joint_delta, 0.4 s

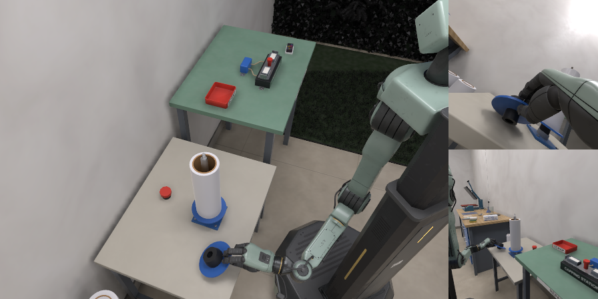R joints -114 -2 83 -99 -65 102, 87 535 70, 54 65 -54, 34 42 84, 0, tips 19 49 146, 30 68 150, 9 69 150, -13 51 68. Torso joints 497. Base. Camera -367 730 1300, 59 -25 -77, -40 -91 -2

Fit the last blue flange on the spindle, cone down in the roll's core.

R499486602542510404499t504522491i497483493m498484492r500500499 B500500500
